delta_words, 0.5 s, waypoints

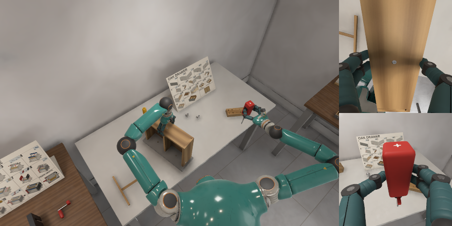R 468 1068 819, -37 29 88, 92 -3 40, 34, tips 0 -22 142, 12 29 147, -12 30 147. L -32 1124 727, 0 100 0, 66 0 75, 88, tips 0 53 146, 12 -52 147, -12 -52 146. Base. Camera 1403, -1 80 60, 100 2 0

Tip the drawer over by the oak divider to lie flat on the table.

R up 1 close 14t500540474i500462484m500462485 L left 2 away 1 ccw 1 open 1t500501500i500499500m500499500 B500500500
